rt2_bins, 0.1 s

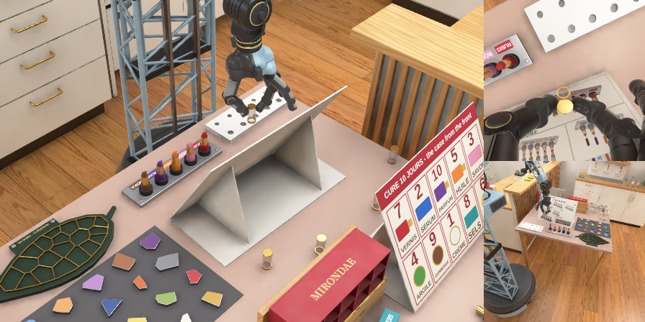R 548 -242 1008, 4 6 -100, 41 91 7, 17, tips 0 -21 176, 30 94 176, 0 20 177, -30 95 176. Base. Camera 1425 -1146 1982, -52 52 -68, 69 72 2

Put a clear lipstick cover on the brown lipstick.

0 123 106 127 128 129 125 250 128 128 128 128 128 128 128 128 128 128 128 128 128 128 128
